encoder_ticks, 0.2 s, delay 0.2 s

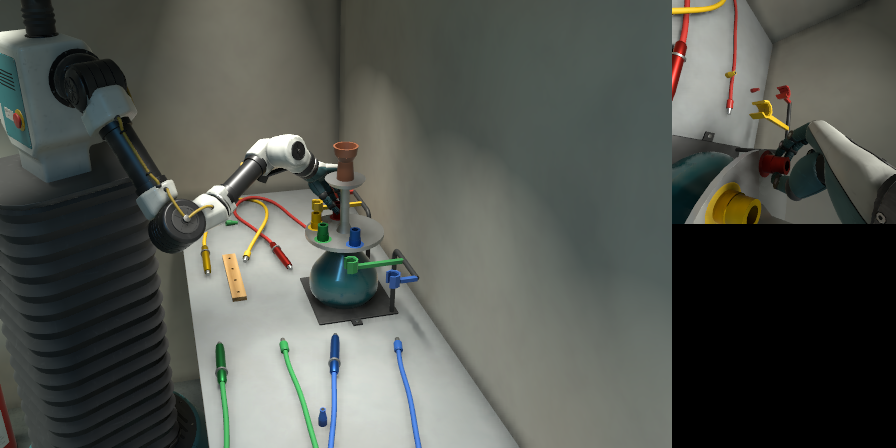R joints 1 38 113 25 -63 -26, 481 -420 221, 28 -47 -84, 86 51 0, 21, tips 15 29 124, 24 65 126, 7 65 125, -10 40 66, -21 39 59. Torso joints 432. Base. Camera -596 -1495 922, 63 63 -44, 71 -70 1
2057,2484,3330,2327,1331,1747,21,15,29,124,24,65,126,7,65,125,-10,40,66,-21,39,59,432,0,0,2048

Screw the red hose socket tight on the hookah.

2211,2217,3197,1845,1139,1996,2,18,54,115,21,49,121,6,54,120,-10,40,61,-21,39,56,432,0,0,2048
